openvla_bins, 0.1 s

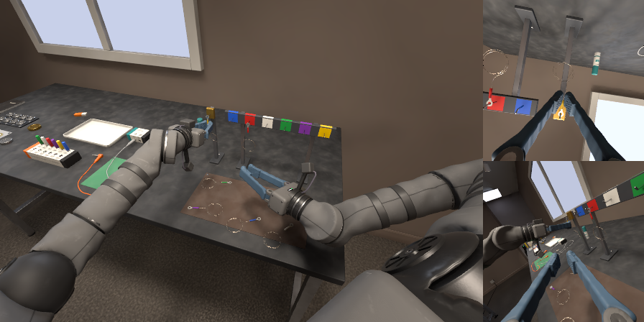R 18 31 626, -68 -44 58, 70 -17 69, 15. L -120 -123 769, 30 -35 89, -95 -20 24, 3. Camera 1437, 0 -77 -64

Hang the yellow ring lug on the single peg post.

128 128 128 128 128 128 31 128 128 128 128 128 128 0
